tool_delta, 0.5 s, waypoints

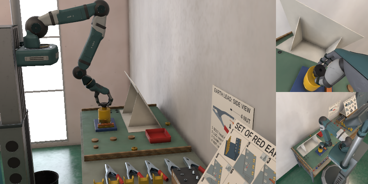R -205 544 1842, 2 97 26, 100 0 -8, 35, tips 10 22 124, 26 71 126, 5 73 125. Base. Camera 685, 0 25 97, 100 1 0

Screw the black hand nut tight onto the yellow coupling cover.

R499500500500501501515t504493500i498508499m501506500 B500500500
